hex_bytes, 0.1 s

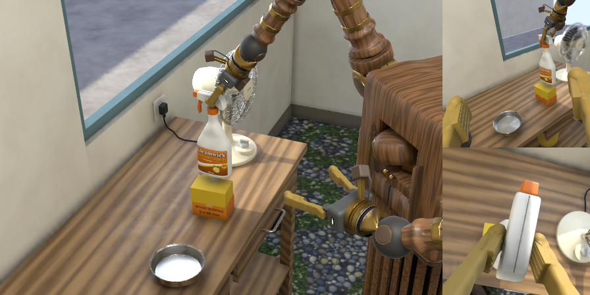R -41 805 1543, -52 82 25, 43 0 90, 23. L 160 710 981, -56 7 83, 82 -11 56, 100. Camera 1190, -1 53 85, 100 3 0

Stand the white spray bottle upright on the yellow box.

7D67E38488147FE7E2E61800800800800800800000
